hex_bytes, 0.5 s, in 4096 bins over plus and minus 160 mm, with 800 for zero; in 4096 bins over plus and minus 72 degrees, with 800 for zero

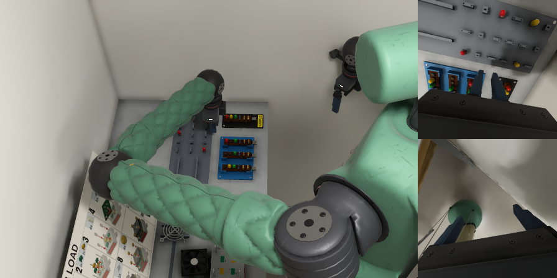R 363 1381 1161, -1 100 0, 68 1 74, 110. L -70 1448 1118, 0 100 0, 8 0 100, 19. Base. Camera 2359, -5 80 59, 100 6 0

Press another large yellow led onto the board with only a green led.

801805803800800800000952B028B0800800800D41800800800
